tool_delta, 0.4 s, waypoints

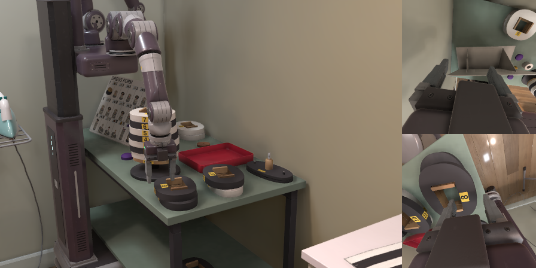R -137 565 1421, -3 99 10, -96 0 -27, 65. L -312 286 2333, -1 100 0, 51 0 -86, 94. Base. Camera 1366, 0 28 96, 100 1 0

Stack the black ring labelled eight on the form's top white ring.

R504499538501501500500 L500500500 B500500500
